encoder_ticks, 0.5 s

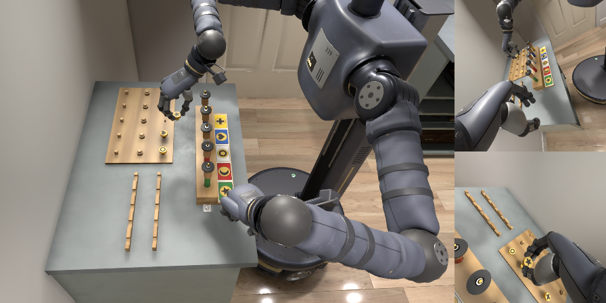R joints 87 26 -90 113 51 -81 78, 513 -7 136, 0 0 -100, 98 21 0, 16, tips 15 31 124, 23 63 125, 6 63 125, -9 40 58, -21 40 52. L joints 25 71 -1 102 110 -99 -54, 415 390 204, 0 0 -100, -21 98 0, 31, tips 15 -24 124, 24 -70 125, 6 -70 125, -10 -40 66, -21 -39 60. Torso joints 674. Base. Camera 571 695 829, -19 -61 -77, -98 21 8
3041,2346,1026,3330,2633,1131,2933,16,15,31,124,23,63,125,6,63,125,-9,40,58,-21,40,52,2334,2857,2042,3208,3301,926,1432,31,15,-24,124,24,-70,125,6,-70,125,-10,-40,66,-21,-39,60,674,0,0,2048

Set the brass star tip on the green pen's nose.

3087,2129,1051,3232,2675,1035,3012,2,16,45,120,22,55,123,6,55,122,-10,43,56,-22,42,51,2336,2858,2041,3208,3302,925,1433,30,16,-24,124,24,-69,125,6,-70,125,-10,-40,65,-21,-39,59,673,0,0,2048
